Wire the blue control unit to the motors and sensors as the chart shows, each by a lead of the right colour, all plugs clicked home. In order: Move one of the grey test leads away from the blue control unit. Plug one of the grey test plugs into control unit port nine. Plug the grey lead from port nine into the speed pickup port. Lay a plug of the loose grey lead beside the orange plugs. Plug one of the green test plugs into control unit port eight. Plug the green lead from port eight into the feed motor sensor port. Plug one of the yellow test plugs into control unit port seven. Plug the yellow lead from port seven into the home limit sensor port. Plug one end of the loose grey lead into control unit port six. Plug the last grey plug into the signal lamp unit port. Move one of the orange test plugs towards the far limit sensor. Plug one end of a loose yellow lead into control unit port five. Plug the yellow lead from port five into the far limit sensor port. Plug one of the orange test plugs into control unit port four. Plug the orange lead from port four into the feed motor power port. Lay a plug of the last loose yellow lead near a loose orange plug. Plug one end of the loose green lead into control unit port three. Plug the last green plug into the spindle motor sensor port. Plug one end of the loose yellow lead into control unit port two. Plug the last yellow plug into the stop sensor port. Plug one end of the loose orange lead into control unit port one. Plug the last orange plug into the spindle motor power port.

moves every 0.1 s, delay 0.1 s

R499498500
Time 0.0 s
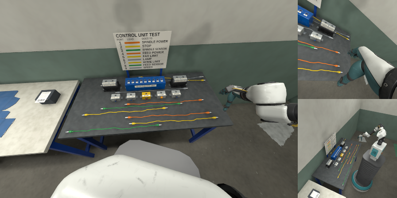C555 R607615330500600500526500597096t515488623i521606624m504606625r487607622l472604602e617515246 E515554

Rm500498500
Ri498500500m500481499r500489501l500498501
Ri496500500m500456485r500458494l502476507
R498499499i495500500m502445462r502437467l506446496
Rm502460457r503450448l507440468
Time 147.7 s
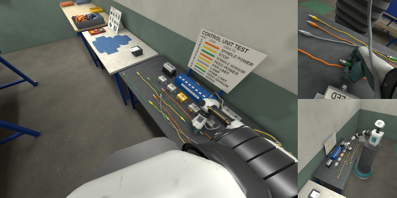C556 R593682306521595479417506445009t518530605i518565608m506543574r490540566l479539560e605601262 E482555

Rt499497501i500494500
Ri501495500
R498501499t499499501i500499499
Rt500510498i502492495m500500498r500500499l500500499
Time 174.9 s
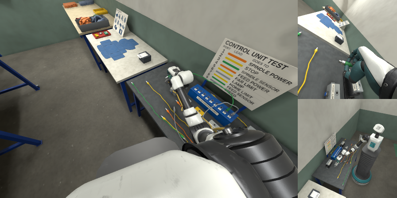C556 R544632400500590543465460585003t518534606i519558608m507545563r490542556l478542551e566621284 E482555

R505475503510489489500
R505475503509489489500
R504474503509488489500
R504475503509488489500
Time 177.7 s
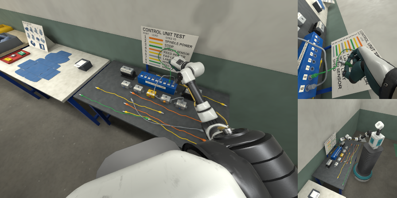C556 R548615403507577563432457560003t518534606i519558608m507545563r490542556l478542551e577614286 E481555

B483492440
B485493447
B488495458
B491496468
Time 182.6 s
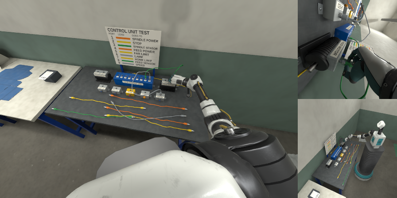C556 R554649411493536593400499493003t518534606i519558608m507545563r490542556l478542551e580610291 E482555

R499502499
hold
hold
hold
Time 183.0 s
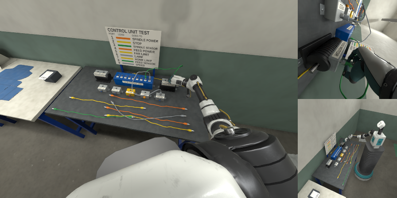C556 R554650411493536593400499493003t518534606i519558608m507545563r490542556l478542551e580610292 E482555

hold
hold
hold
R499501498501500500500
R500502498502500501500
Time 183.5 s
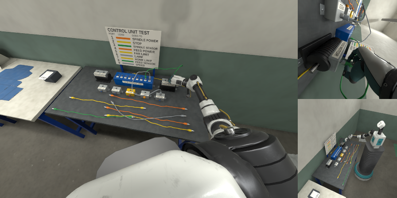C556 R554650411493536593400499493003t518534606i519558608m507545563r490542556l478542551e580610292 E482555

R500505499502500502500
R500506499501500502500
R500509499500500502500
R500512499499500503500
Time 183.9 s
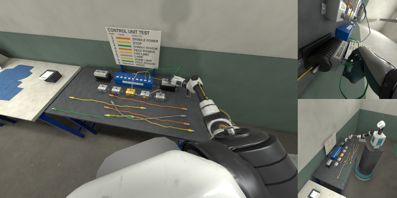C556 R554651412492533594400496493003t518534606i519558608m507545563r490542556l478542551e580610292 E482555

R500515499499500503500
R500514499499500502500
R500514498
hold
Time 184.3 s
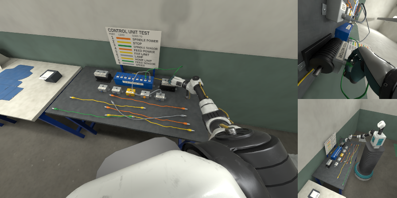C555 R555652413491532594401492493002t515535606i518558609m507545563r490542556l478542551e579609296 E482555

R500510498
R499506498499500498500
R499503498499500497500
R499500498500500496500
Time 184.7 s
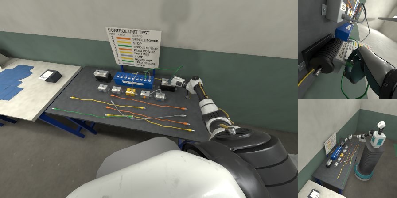C556 R554652412492534594400494493002t516534606i518558609m507545563r490542556l478542551e579610294 E482555

R499499498500500496500
R499498498500500497500
hold
hold
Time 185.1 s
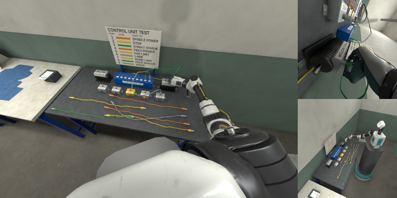C556 R554652411493534594400498493003t517534606i519558609m507545563r490542556l478542551e579610292 E482555

R499498499t502519488i504480487r500501500
R499498498t500507497i501492497
R500495493t500499500i500501500r500499500
R500492488t500496501i500503500r500499500
R501487481t500495501i500504499
R502484475t499486500i498517499m500499505r500500503l500498503
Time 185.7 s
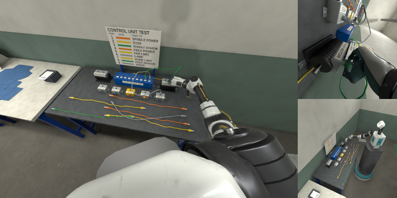C556 R554651409493534594400498493005t517533607i518559609m507545563r490542556l478542551e582611289 E482555

R502483470t497482508i497525509m500498507r500499503l500499503
R501481467t497481511i497521511m500498507r500499507l501498506
R501481465499499499500m500500506l501500504
R500483464497497499500i500503503m500500505l500500503
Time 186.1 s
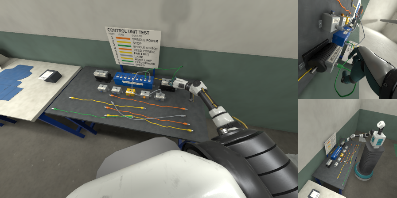C556 R555644395493534594400498493038t514511616i515586619m507543570r490540562l478540556e597606275 E482555

R497490466494495499500t499498502r500500502l500500502
R495498471490493498500t500499501r500500502
R495504473486491497500t501499501r500500502
R497507474485491497500
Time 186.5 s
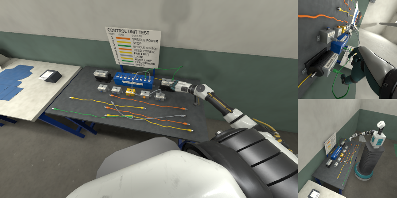C556 R554641382487545588401499485043t514507619i515587620m507543574r490540565l478540558e608595271 E482555

R498509473484491497500l501499501
R500510473483492496500
R502510472483492495500
R504510471483493495500
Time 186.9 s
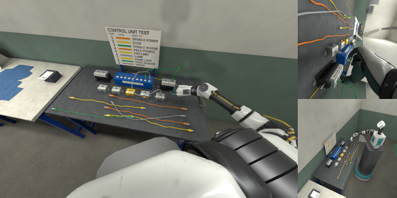C556 R554646371480562575403499475044t515507620i515587620m507543574r490540566l479539559e611589271 E482555

R506510470483493495500
R508510469483493494500
R509510469483494493500
R511509470483495493500
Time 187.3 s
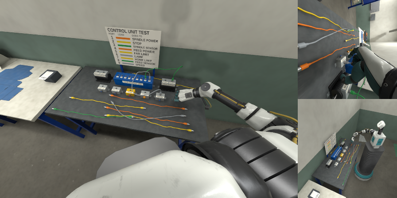C556 R557652356479582553407499464044t515507620i515587620m507543574r490540566l479539559e614583272 E482555

R512508470483495493500
R514508469484495492500
R515508470484495492500
R516507470483496491500
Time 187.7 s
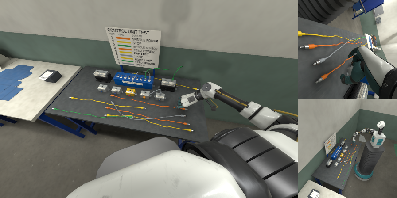C556 R563657342485594530410499457044t515507620i515587620m507543574r490540566l479539559e615580272 E482555

R517506471484497491500
R519506471484496490500
R520505471484496490500
R520504472484497490500
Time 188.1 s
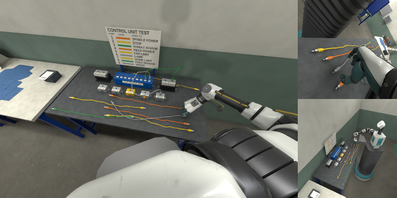C556 R571660329496600507412500452044t515507620i515587620m507543574r490540566l479539559e615581271 E482555

R521504473484497489500
R521503474485497489500
R521502474485498488500
R522501475485498488500t500503497i500495494
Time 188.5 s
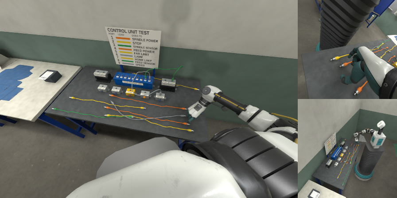C556 R580662318509599487414502449044t515507620i515587620m507543574r490540566l479539559e614584270 E482555

R518500480487498490500t501512487i501488487
R514500485490498492500i501489489
R508499491495499495500t501509491i501491494
Rt501507497i501494499
